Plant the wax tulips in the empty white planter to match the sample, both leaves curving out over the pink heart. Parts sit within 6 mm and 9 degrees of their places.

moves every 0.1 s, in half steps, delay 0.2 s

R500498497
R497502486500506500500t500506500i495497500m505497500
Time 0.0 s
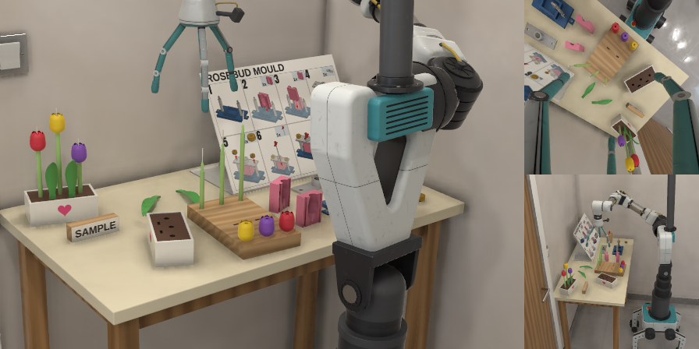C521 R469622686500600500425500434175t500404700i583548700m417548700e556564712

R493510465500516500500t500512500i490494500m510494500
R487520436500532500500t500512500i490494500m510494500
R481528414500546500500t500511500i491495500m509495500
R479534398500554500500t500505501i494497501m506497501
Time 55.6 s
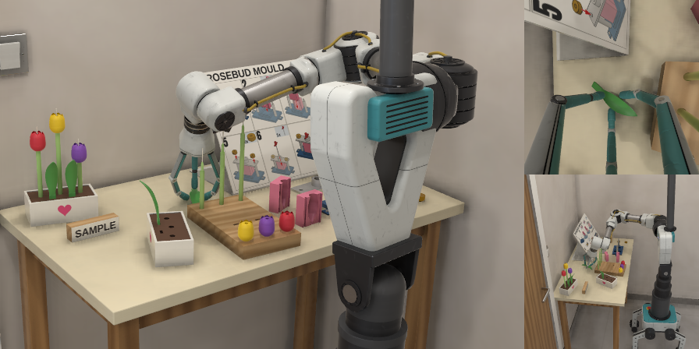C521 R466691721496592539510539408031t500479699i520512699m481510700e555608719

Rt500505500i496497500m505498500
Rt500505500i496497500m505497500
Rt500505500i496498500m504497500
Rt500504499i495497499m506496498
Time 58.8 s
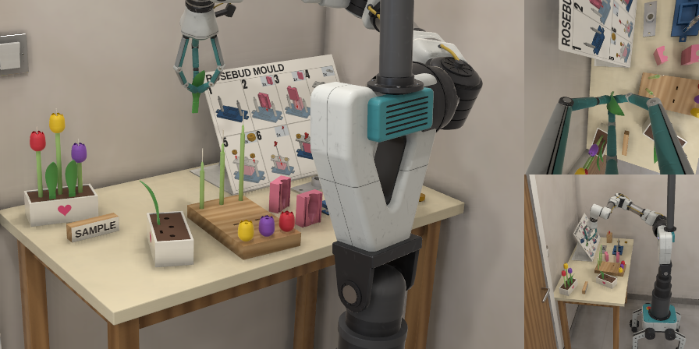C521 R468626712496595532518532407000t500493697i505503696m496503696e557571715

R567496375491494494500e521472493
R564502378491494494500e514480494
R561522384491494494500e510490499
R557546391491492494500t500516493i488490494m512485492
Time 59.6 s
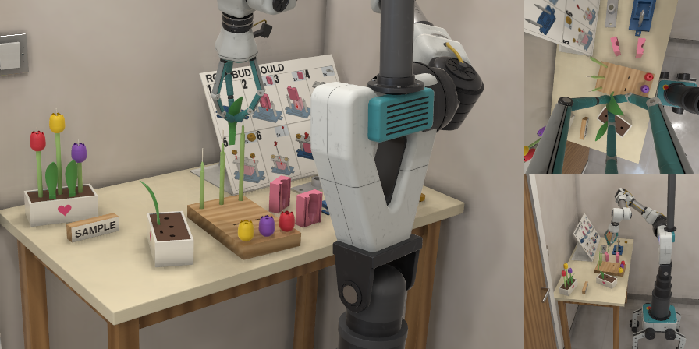C521 R489634674499597525528524407000t500492697i505502696m496502696e562561712

R506630483e482570521
R504626490
R503606494t500518493i489491495m512484493
R501582496
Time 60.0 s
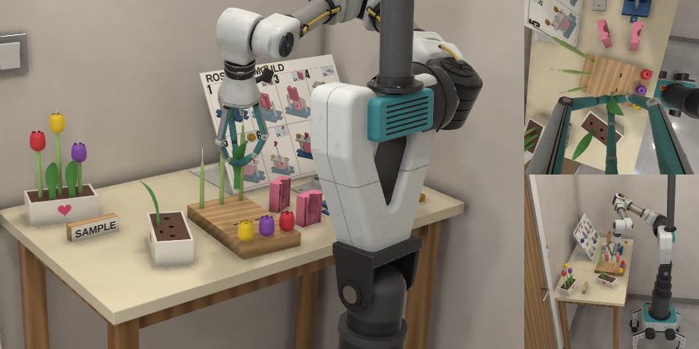C521 R491656670501597522530521407000t500492697i505502696m496502696e557572715

R500548497
hold
R500504497
hold
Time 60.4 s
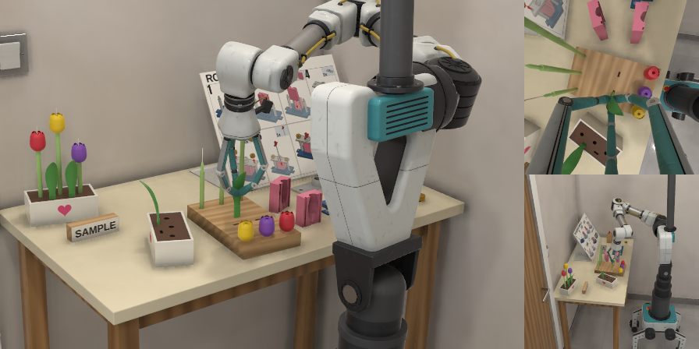C521 R491670670501598522530521407000t500492697i505502696m496502697e554582717

Ri490490495m511484493
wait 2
R500500497504498499500
R500504497510494496500
R500506497513492493500
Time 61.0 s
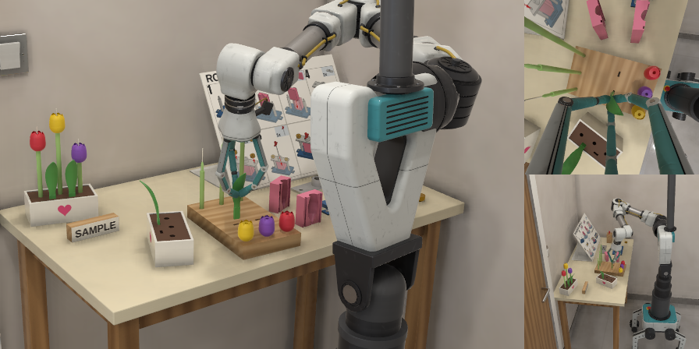C521 R491670670501598522530521407000t500492697i505502696m496502697e554582717

R500506497514492491500
R500506497
R501506499506496497500i491490495m510483492
R501508499
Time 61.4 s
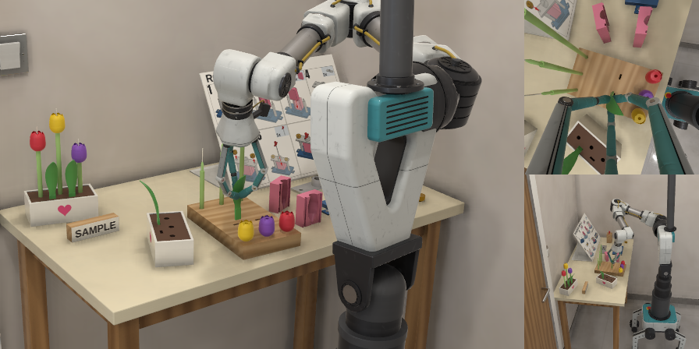C521 R492671670504596529535526410000t500492697i505502696m496502697e550582715

R501508499
R500508497t500517493m510484493
R500508497
R500508497
